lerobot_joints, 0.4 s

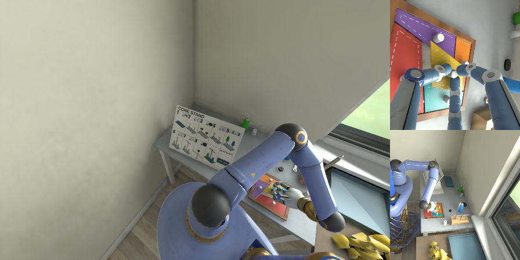R joints -91 -72 126 109 -89 -94 69, -56 -387 62, 64 -26 -72, 2 -94 35, 11, tips 0 -15 146, 10 6 144, -12 7 146. Torso joints 551. Base. Camera 1 103 822, 52 -40 -76, -62 -79 0
{"j1.pos": -91.4, "j2.pos": -72.0, "j3.pos": 126.4, "j4.pos": 109.4, "j5.pos": -89.0, "j6.pos": -93.8, "j7.pos": 69.3, "grip.pos": 8, "thumb_x.pos": 0.0, "thumb_y.pos": -15.1, "thumb_z.pos": 146.1, "index_x.pos": 9.8, "index_y.pos": 5.7, "index_z.pos": 144.4, "middle_x.pos": -12.4, "middle_y.pos": 7.1, "middle_z.pos": 145.8, "t1.pos": 550.9, "forward.pos": 0.0, "left.pos": 0.0, "turn_left.pos": 0.0}

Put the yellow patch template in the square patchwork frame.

{"j1.pos": -91.9, "j2.pos": -73.7, "j3.pos": 127.0, "j4.pos": 109.6, "j5.pos": -87.7, "j6.pos": -91.4, "j7.pos": 69.5, "grip.pos": 0, "thumb_x.pos": 0.0, "thumb_y.pos": -12.1, "thumb_z.pos": 144.9, "index_x.pos": 9.2, "index_y.pos": 5.4, "index_z.pos": 144.2, "middle_x.pos": -9.4, "middle_y.pos": 4.1, "middle_z.pos": 144.9, "t1.pos": 550.9, "forward.pos": -0.2, "left.pos": 0.0, "turn_left.pos": 0.0}
